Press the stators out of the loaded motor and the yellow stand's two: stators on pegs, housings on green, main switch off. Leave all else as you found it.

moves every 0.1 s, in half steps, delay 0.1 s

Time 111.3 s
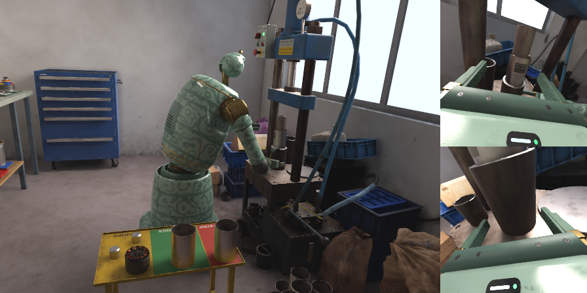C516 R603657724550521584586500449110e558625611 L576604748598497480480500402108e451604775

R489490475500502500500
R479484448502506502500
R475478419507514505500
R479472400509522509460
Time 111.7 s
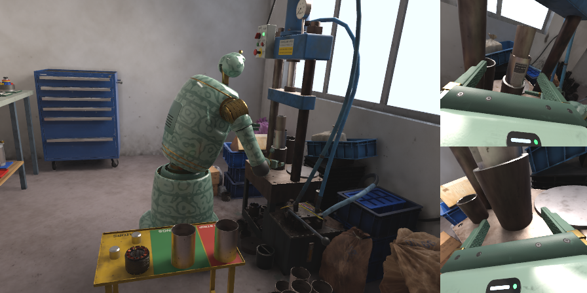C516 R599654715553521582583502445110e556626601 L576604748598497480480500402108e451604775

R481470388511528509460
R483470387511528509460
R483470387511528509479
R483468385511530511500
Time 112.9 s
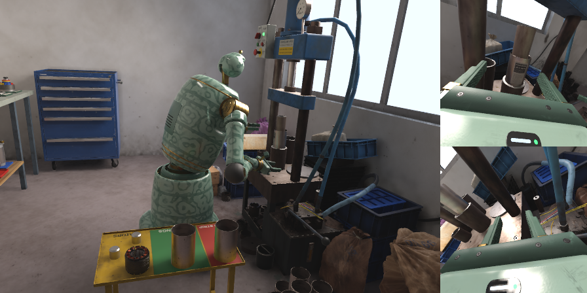C516 R589638646586523545536534413050e521615555 L576604748598497480480500402108e451604775

R497498387513536510500
R500506393513538510500
R503512399514538512500
R508518404514536512500
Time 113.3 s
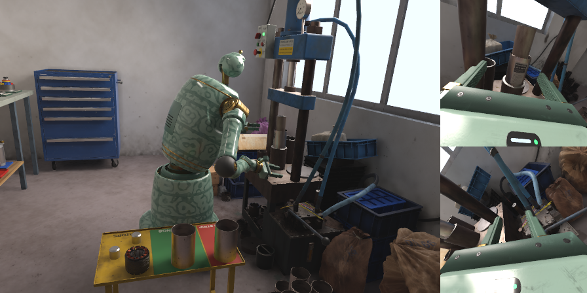C516 R589638624593528525510545411050e510605547 L576604748598497480480500402108e451604775

R510524410514536512500e469486498
R513530418514538512500e473498506
R518536421514538512500
R521540427514538512500
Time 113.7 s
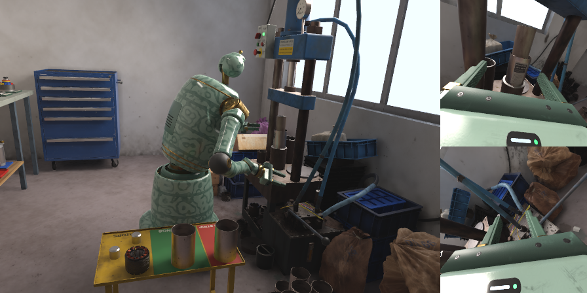C516 R592643607594535504484553417050e504602545 L576604748598497480480500402108e451604775

R521544433512536515500
R524548438514536514500
R527552442514536512500
R527554444514536512500
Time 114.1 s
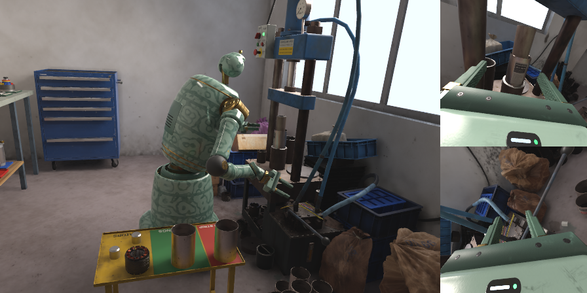C516 R597653593588545485459558430050e501606550 L576604748598497480480500402108e451604775

R527554448514534514500
R525554448514534514500
R525554448514536514500
R526554450514536514500
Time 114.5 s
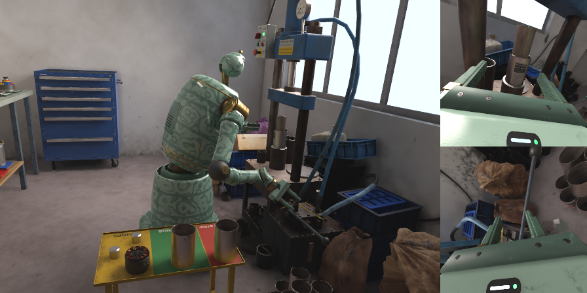C516 R604665582578555469438559449050e503614557 L576604748598497480480500402108e451604775

R526554452514534512500
R524552452512532513500
R519544461510528511500
R513530474509520509500
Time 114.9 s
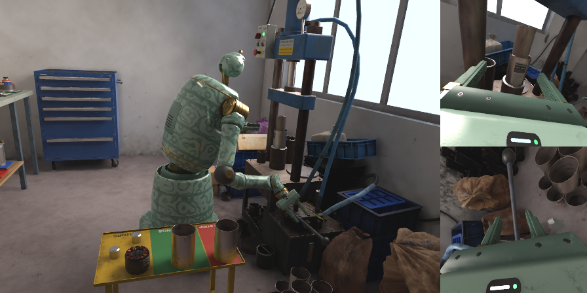C516 R610676572563565458422556471050e510621565 L576604748598497480480500402108e451604775

R506514485
R501504496502504502500
hold
hold
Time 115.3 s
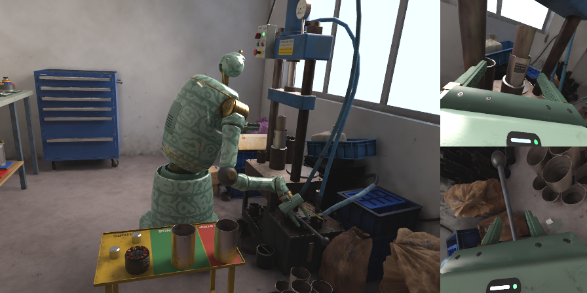C516 R611679570558568456419555479050e514623568 L576604748598497480480500402108e451604775

hold
hold
R500500498
hold
hold
R500500500
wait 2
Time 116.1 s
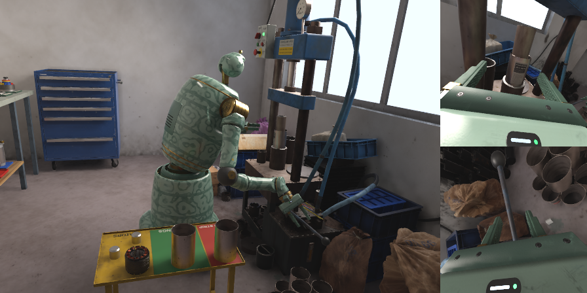C516 R611679569558568455419554478050e514624568 L576604748598497480480500402108e451604775

R513510490
R528522482
R537530475
R539532475500498500500
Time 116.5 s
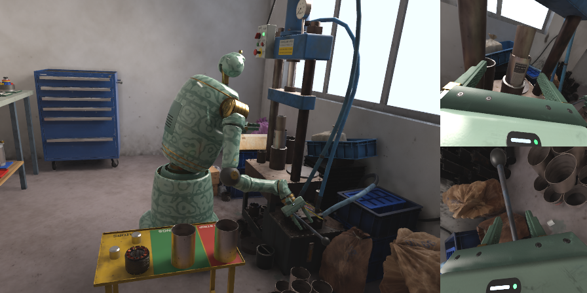C516 R615683567558568455419555478050e517624568 L576604748598497480480500402108e451604775

R539534475
R539532475
R535528475
R530524480
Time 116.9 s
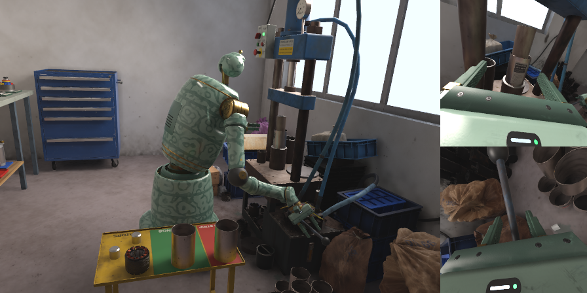C516 R625690561558568455419554478050e528624568 L576604748598497480480500402108e451604775

R517514490
R506504497500498498460
R500498500500500498460
R498498500500500500460
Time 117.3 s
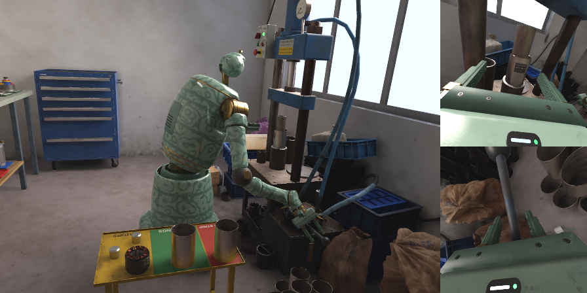C516 R627692559559568456420555477036e531624569 L576604748598497480480500402108e451604775

R500498500500500500480
R504496499500500500500
hold
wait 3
R504542497514500502500
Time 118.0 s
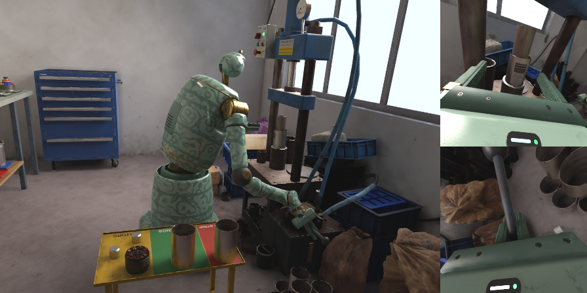C516 R627693559559568456419555477013e530624569 L576604748598497480480500402108e451604775

R504588497527500507500
R501610504532500510500
R498602512530500510500
R497566510517498506500
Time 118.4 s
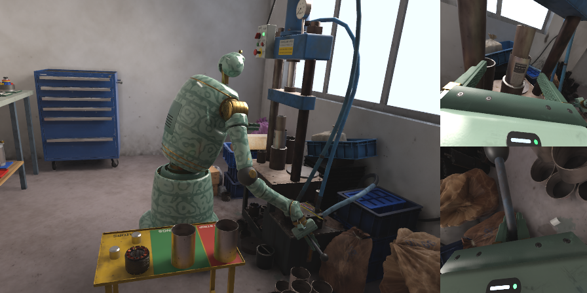C516 R627709559555578469417554489014e537623570 L576604748598497480480500402108e451604775

R499528508
hold
hold
hold
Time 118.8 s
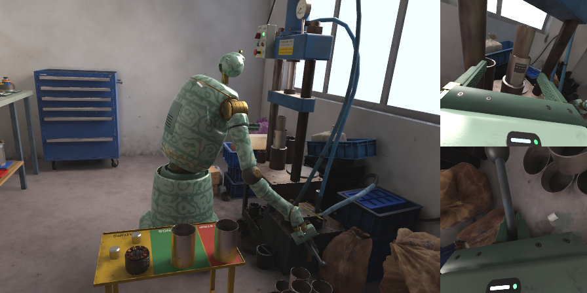C516 R627714559554580474416554493013e542623572 L576604748598497480480500402108e451604775

hold
hold
R501506506
hold
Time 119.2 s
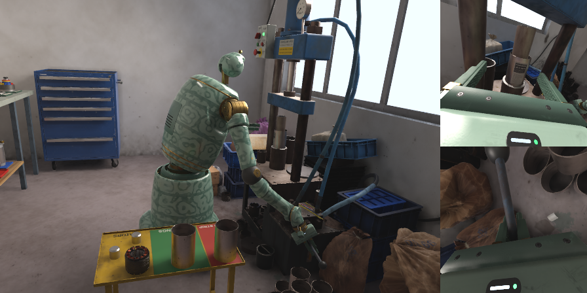C516 R627714559554580474416554492013e542623572 L576604748598497480480500402108e451604775

hold
hold
hold
hold
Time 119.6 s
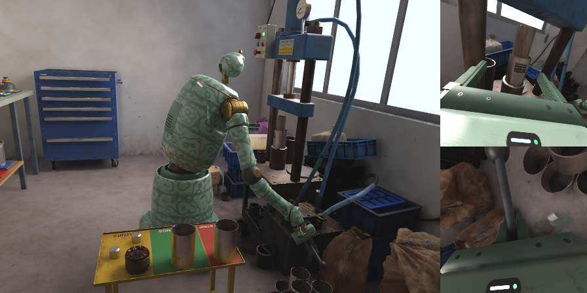C516 R627715559553580474416554492013e542623572 L576604748598497480480500402108e451604775

hold
hold
hold
hold
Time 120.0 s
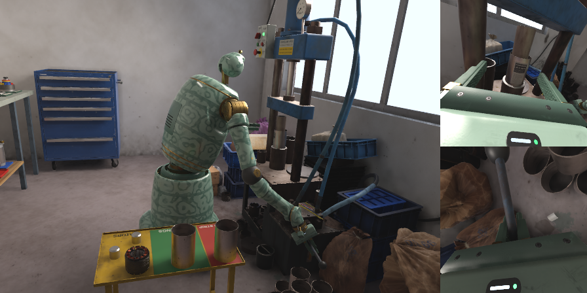C516 R627715559553580474416554492013e542623572 L576604748598497480480500402108e451604775

hold
hold
hold
hold
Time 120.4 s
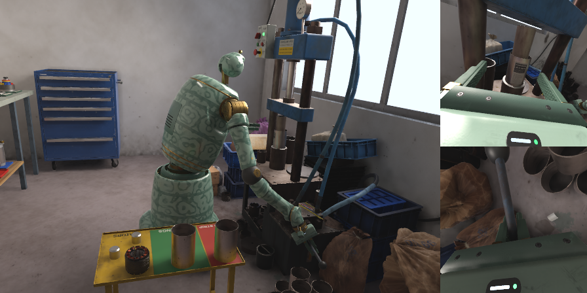C516 R627715559553580474416554492013e542623572 L576604748598497480480500402108e451604775

hold
hold
hold
hold
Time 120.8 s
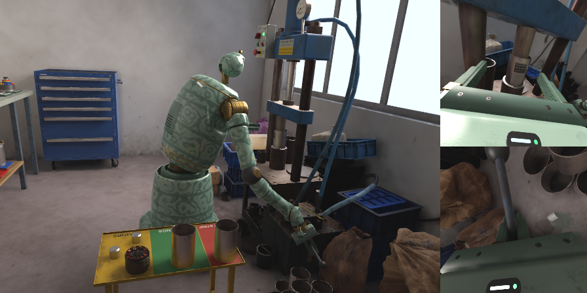C516 R627715559553580474416554492013e542623572 L576604748598497480480500402108e451604775

hold
hold
hold
hold
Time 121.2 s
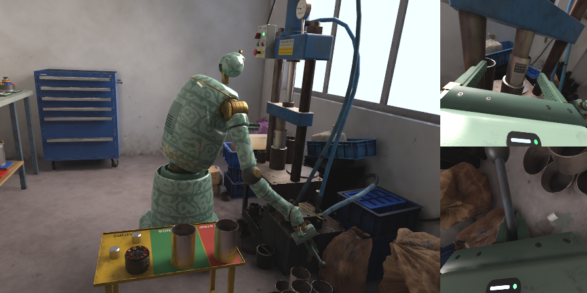C516 R627715559553580474416554492013e542623572 L576604748598497480480500402108e451604775

hold
hold
hold
hold
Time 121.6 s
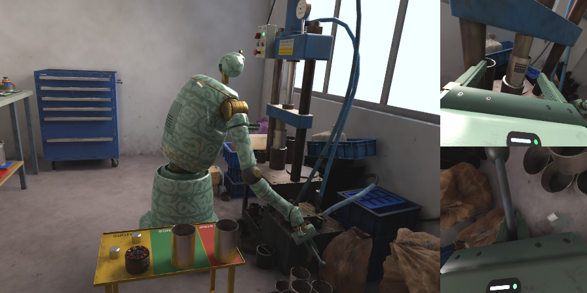C516 R627715559553580474416554492013e542623572 L576604748598497480480500402108e451604775

hold
hold
hold
hold
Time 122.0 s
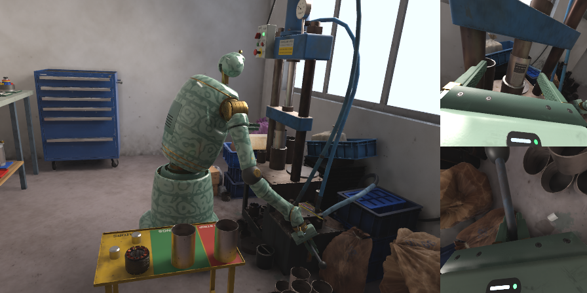C516 R627715559553580474416554492013e542623572 L576604748598497480480500402108e451604775

hold
hold
hold
hold
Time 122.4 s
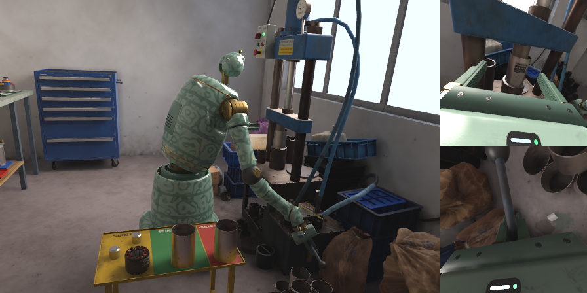C516 R627715559553580474416554492013e542623572 L576604748598497480480500402108e451604775

hold
hold
R501500504
R502476502488496498500
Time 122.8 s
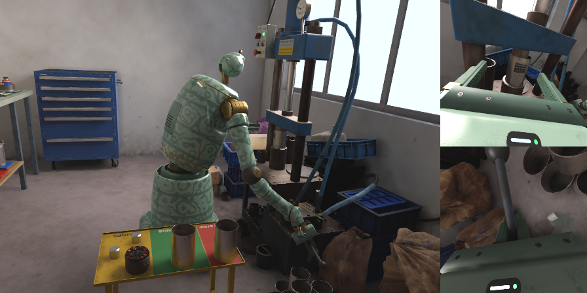C516 R627714559553580474416553492013e542623572 L576604748598497480480500402108e451604775

R504444497477496495500
R504416499471496494500
R504404501469498492500
R505422505475498491500
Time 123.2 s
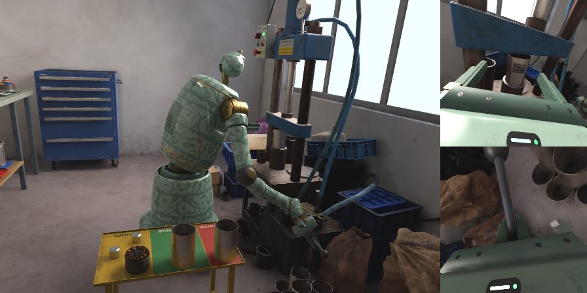C516 R627699559556573460418554482014e533623568 L576604748598497480480500402108e451604775

R505448505483498494500
R505474505
R504488503498500498500
hold
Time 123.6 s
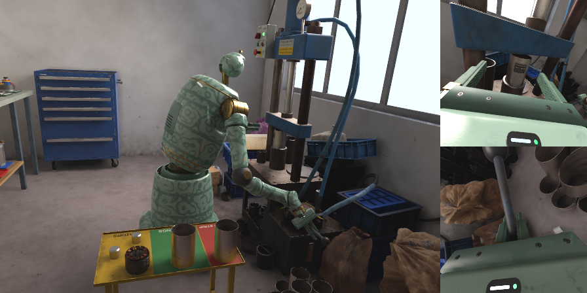C516 R627693559558568455419554477013e531624568 L576604748598497480480500402108e451604775

hold
R502452512487500496500
R501410522473500493500
R499390534469500492500
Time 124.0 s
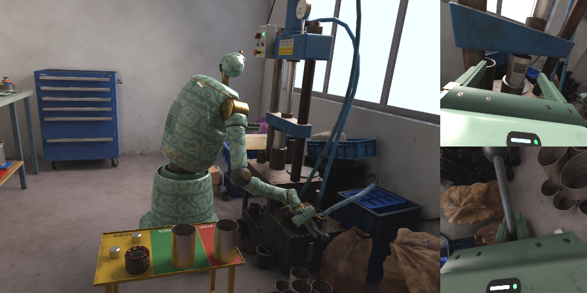C516 R626687560560564451420554474014e529624568 L576604748598497480480500402108e451604775

R497396539471502492500
R498430529481502494500
R502466514
hold
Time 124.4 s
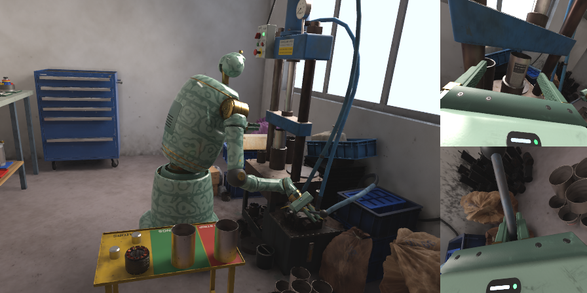C516 R625672565563551441423552463014e525626571 L576604748598497480480500402108e451604775

hold
hold
hold
hold
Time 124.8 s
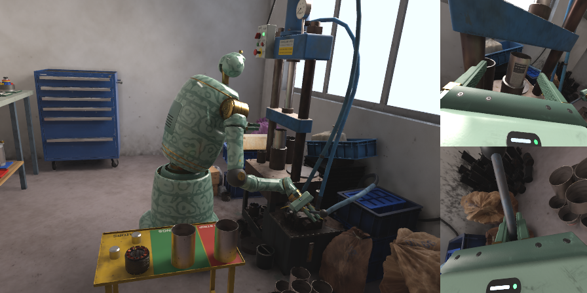C516 R625672565563551441423552463013e525626571 L576604748598497480480500402108e451604775

hold
hold
hold
hold
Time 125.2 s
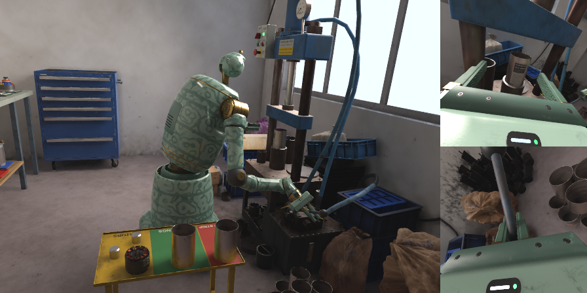C516 R625672565563551441423552463013e525626571 L576604748598497480480500402108e451604775

hold
hold
hold
hold
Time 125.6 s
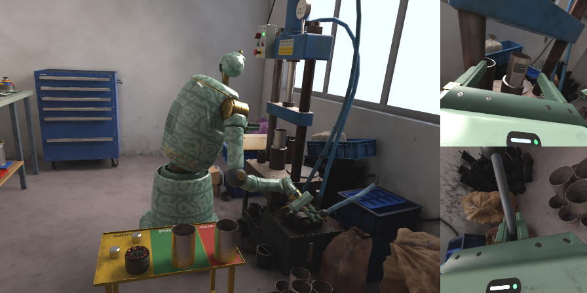C516 R625672565563551441423552463013e525626571 L576604748598497480480500402108e451604775

hold
hold
hold
hold
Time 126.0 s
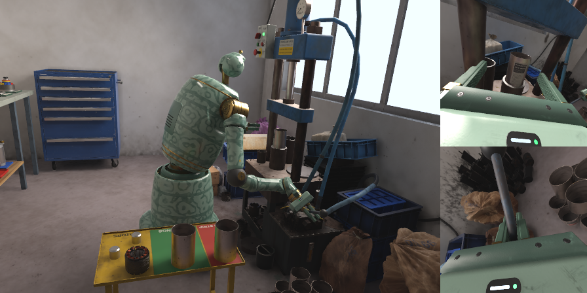C516 R625672565563551441423552463013e525626571 L576604748598497480480500402108e451604775

hold
hold
hold
hold
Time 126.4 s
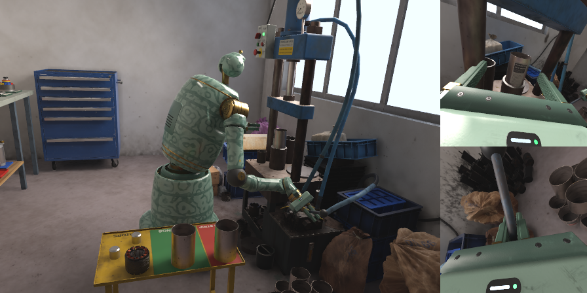C516 R625672565563551441423552463013e525626571 L576604748598497480480500402108e451604775

hold
hold
hold
hold
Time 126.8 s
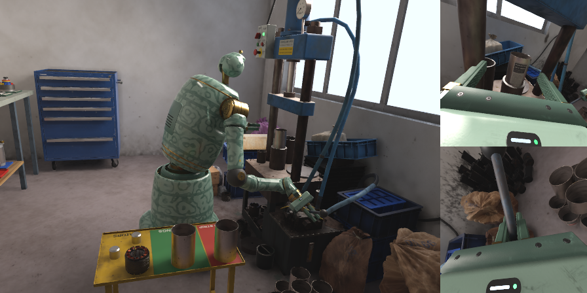C516 R625672565563551441423552463013e525626571 L576604748598497480480500402108e451604775

R505490505
R506498501506504499500
R507514495510504501500
R510546485521504503500
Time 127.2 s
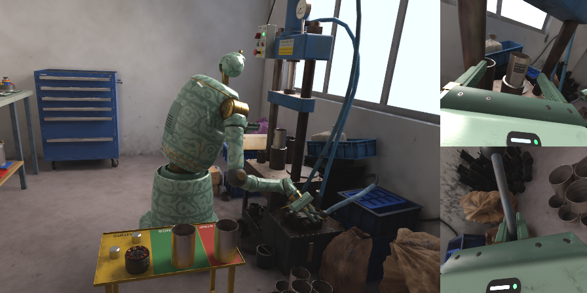C516 R625673565562553442423552464013e525626571 L576604748598497480480500402108e451604775

R511574476529504504500
R509582479529502504500
R508570485525502505500
R505540493515502504500
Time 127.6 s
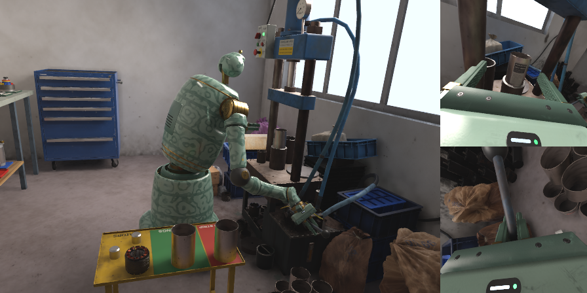C516 R626691559559566454420555476014e530624568 L576604748598497480480500402108e451604775

R504512499
hold
hold
hold
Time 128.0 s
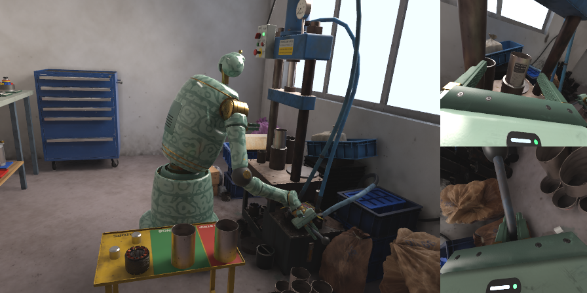C516 R627692559559568456420555477013e530623568 L576604748598497480480500402108e451604775

R504498501500500500537 L522506487501502506500
R503496504 L547516474502504514500
R489480511 L569526469505504522500
R471464522 L576532466506504527500e615466547
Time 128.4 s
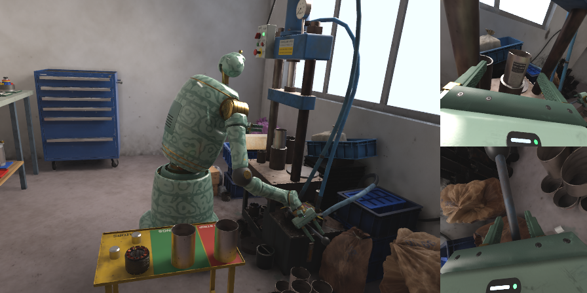C516 R626691560559568456420555477050e529624568 L585607744597505478478500402108e464600783

R452452537496496501500 L582534461508504529500e621474528
R440446552494492499500 L585536456508506529500e625478514
R432456567489484495500e429494495 L582532461507506523500
R430478580485476492500e433494499 L575528470504504516500
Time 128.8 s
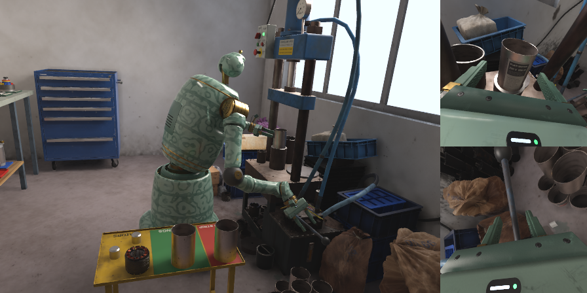C516 R614682571562566457422555470050e517623566 L602614736594524476475500403108e488596786

R431492586481468490500 L564520477
R429498588480466488500 L554516481
R431500588480466488500 L535510487
R431500592480464488500 L516502496500500500460
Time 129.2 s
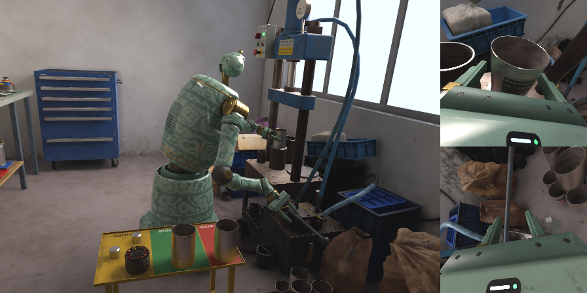C516 R601681586574557464433555450050e507622567 L613618732593527475474500403108e498597783

R436496593481464490500 L502498500500500500460
R442494592481466490500 L498498498500500500460
R450488595482466488500 L498498498500500500490
R458482596482464488500e497502506 L498498498500500500490
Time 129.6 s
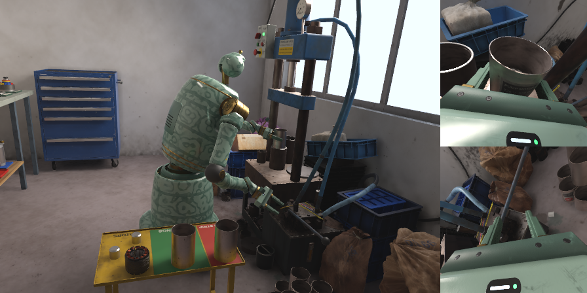C516 R588680605585546476453550428050e500621569 L614618732593527475474500403083e500598782

R467476599485464490500e507506505 L500498498500500500490
R477470600485464490500
R488464605484464488500 L500482500
R496458607484464488537 L498460500
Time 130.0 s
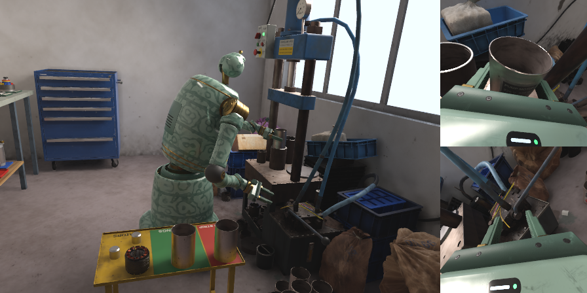C516 R581675626593537494477544413050e500622571 L614618732593527475474500403083e500598782

R504448608486464488500 L500434500
R512444607489464489500 L498422500
R520440608489464489500 L495416505500502500500
R526438607489466489500 L487420508500504500500
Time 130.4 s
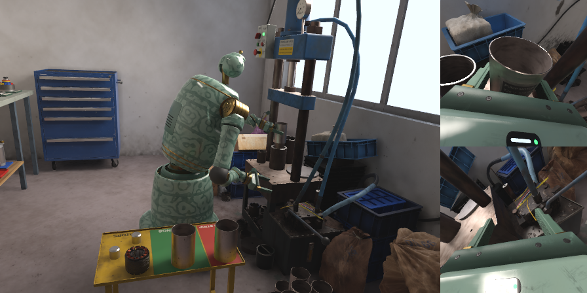C516 R582665649594530514503535406087e505626575 L614605732593527475474500403083e502591785

R528436605489466489500e564518526 L465442523500508500500
R528436605489466489500 L439470540500514500500
R528438605489466489500 L422490551500518498500
R526436605489466489500 L420496553500518500500
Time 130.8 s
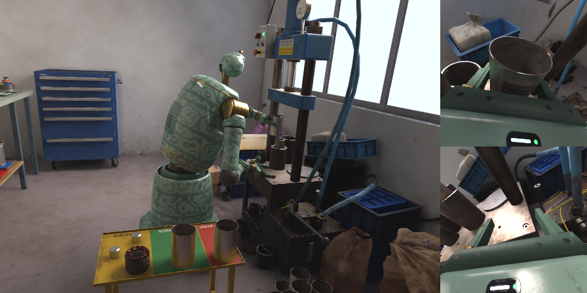C516 R587652671591524534528525407087e517630581 L605595738591527469467500406083e496579792

R526436605490466489500 L431498545500516500500
R526436604491466491500 L448498533500512500500
R526436605489464491500 L468500520
R524436604489464491500
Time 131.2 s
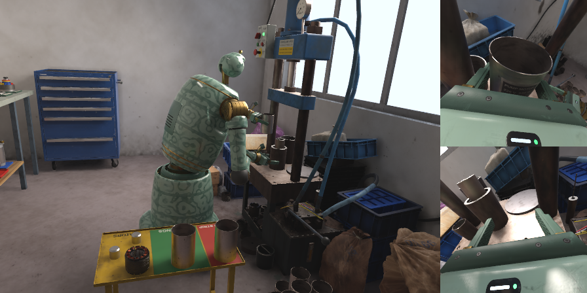C516 R592639693582521553551515415087e531632591 L592595746587527460458500409083e480567797

R524438602489466489500
R524438602489466489500
R520444588491470491500
R513456569493476495500
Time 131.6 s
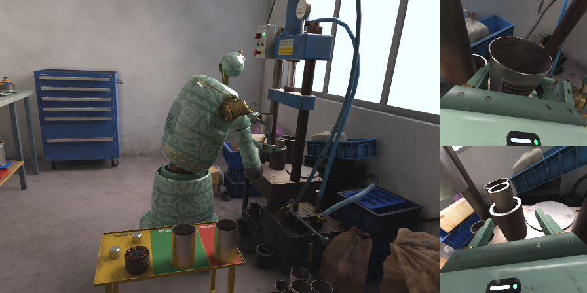C516 R596627714569520570571503429087e549629603 L592595747587527460458500409083e478565797

R509472541496486499500
R504486518
R500496502500498500500
hold
